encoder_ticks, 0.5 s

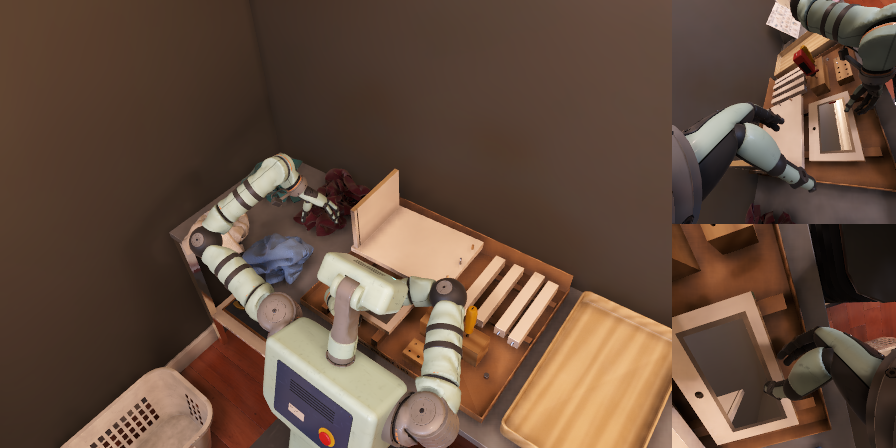R joints 124 7 -83 106 104 -95 -47, 369 177 79, 79 36 -50, -45 -21 -87, 35, tips 12 15 104, 18 63 105, 3 63 105. L joints 130 115 -77 108 165 -102 8, 419 345 324, -1 0 -100, -57 82 1, 81, tips 13 8 104, 18 -88 105, 4 -85 105. Torso joints 112. Base. Camera -336 -497 1373, 50 52 -69, 65 -76 -9
3464,2126,1098,3253,3226,964,1511,35,12,15,104,18,63,105,3,63,105,3527,3354,1173,3280,3923,885,2137,81,13,8,104,18,-88,105,4,-85,105,112,0,0,2048

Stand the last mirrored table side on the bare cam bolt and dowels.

3450,2118,1086,3246,3206,971,1509,36,12,15,104,18,63,105,4,64,105,3527,3354,1173,3280,3923,885,2137,81,13,11,103,18,-89,104,4,-89,105,112,0,0,2048
